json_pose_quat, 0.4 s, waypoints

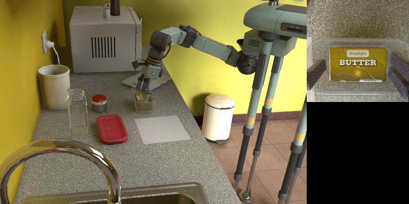R 435 611 55, 17 20 -96, 75 -66 0, 105. Camera -315 1574 647, 52 -72 -46, -80 -60 4
{"arm": {"position": [0.435, 0.611, 0.055], "rotation": [0.056, -0.903, -0.407, -0.122], "gripper": 0.105}}

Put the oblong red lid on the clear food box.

{"arm": {"position": [0.435, 0.611, 0.091], "rotation": [0.056, -0.904, -0.407, -0.121]}}
